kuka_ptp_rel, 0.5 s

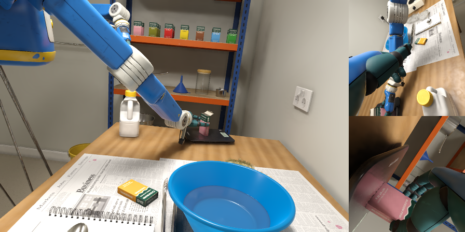R joints 48 12 -75 36 67 25 -84, 742 3 834, 98 -3 -21, 3 100 1, 47, tips 15 16 124, 21 78 125, 5 78 125. L joints 45 84 -45 129 110 -57 -37, 403 171 1085, 0 0 -100, -7 100 0, 0, tips 65 -96 79, 23 -80 105, 5 -84 111. Torso joints 705. Base. Camera 150 -868 1132, 44 86 -26, 90 -43 9

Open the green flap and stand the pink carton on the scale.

R: PTP_REL {A1 0.25, A2 -0.03, A3 -0.54, A4 -0.32, A5 -0.30, A6 0.21, A7 0.84}
R: GRIP(32.1)
R: SET_thumb({thumb_x -1.4, thumb_y -17.4, thumb_z 7.0})
R: SET_index({index_x 0.3, index_y 11.9, index_z 3.9})
R: SET_middle({middle_x -0.2, middle_y 6.7, middle_z 2.2})
L: PTP_REL {A1 0.10, A2 -0.19, A3 -0.08, A4 -0.04, A5 -0.17, A6 -0.03, A7 0.17}
